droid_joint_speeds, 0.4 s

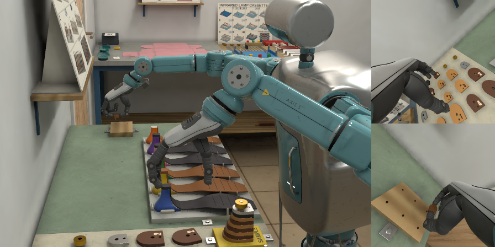R joints 99 65 -86 64 91 -50 -5, 647 -519 37, 0 0 -100, 100 5 0, 10, tips 17 29 106, 18 64 108, 7 44 69. L joints 133 82 -91 118 84 -82 37, 499 379 207, 0 0 -100, -100 -1 0, 80, tips 15 1 125, 24 -94 125, 7 -94 125. Torso joints 165. Base. Camera 597 1209 602, -12 -94 -32, -99 12 2

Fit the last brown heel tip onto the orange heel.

[0.29, 0.20, 0.03, 0.57, -0.25, -0.33, 0.46, 1.00, 0.000, 0.000, 0.000, 0.002, -0.001, 0.000, 0.000, 0.000, -0.008, 0.00, 0.00, 0.00, 0.00, 0.00, -0.01, 0.00, 0.17, 0.000, 0.000, 0.000, 0.000, 0.000, 0.000, 0.000, 0.000, 0.000, -0.002, 0.000, 0.000, 0.000]
